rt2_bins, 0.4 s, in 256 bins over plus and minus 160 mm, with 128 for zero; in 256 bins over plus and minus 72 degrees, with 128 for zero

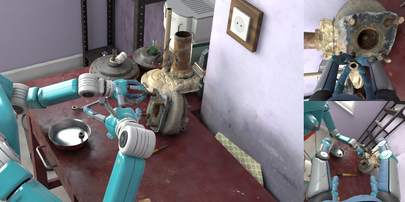R 372 -268 377, 16 94 -29, 96 -23 -19, 126, tips 0 -73 123, 72 0 123, 0 72 123, -72 0 123. L 654 59 128, 92 -23 -31, -37 -77 -52, 15, tips 0 12 123, 16 0 123, 0 -16 124, -15 0 124. Camera -99 -1242 1227, 41 68 -60, 87 -49 5

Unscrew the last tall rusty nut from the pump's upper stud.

0 128 128 128 128 128 128 0 128 128 128 128 128 128 128 128 128 128 128 128 128 128 128 103 135 136 215 128 138 133 144 130 135 127 111 136 112 130 136
